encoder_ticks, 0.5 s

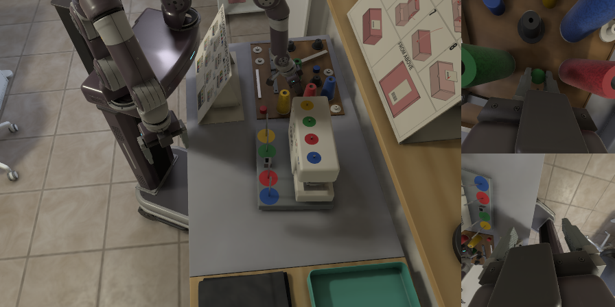R joints 33 -10 28 122 0 41 7, 275 -328 378, 0 0 -100, -64 -76 0, 94. L joints 17 64 35 77 23 -20 -5, 475 344 30, 34 24 -91, 58 -82 0, 28. Torso joints 824. Base. Camera 696 -778 1226, -25 49 -83, 92 39 -5
2427,1930,2362,3437,2053,2509,2122,94,2237,2772,2444,2919,2310,1819,1994,28,824,0,0,2048

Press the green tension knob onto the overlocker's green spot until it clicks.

2427,1931,2362,3437,2053,2509,2122,94,2214,2550,2452,3090,2311,1851,1970,17,824,0,0,2048
